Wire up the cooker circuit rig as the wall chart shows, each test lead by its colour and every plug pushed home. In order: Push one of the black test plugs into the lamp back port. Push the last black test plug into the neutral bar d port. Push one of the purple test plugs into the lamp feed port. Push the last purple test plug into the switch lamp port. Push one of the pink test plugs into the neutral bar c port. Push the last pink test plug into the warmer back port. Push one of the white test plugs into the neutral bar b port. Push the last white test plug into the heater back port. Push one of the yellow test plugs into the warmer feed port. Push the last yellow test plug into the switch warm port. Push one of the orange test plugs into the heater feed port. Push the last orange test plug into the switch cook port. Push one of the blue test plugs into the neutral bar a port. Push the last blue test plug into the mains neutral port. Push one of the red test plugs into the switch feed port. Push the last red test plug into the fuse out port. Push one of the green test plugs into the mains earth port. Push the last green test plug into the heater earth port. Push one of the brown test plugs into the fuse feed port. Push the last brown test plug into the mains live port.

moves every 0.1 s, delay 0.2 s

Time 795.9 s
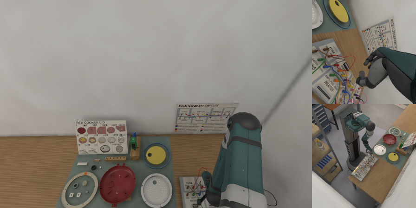C541 R579730333543590507486499599012t517528607i517567608m507544574e576599332

hold
hold
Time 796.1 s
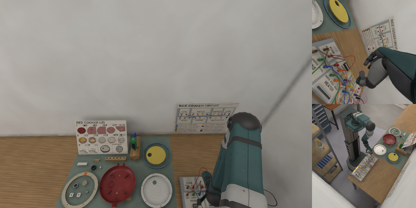C541 R579730333543590507486499599012t517528607i517567608m507544574e576599332

done
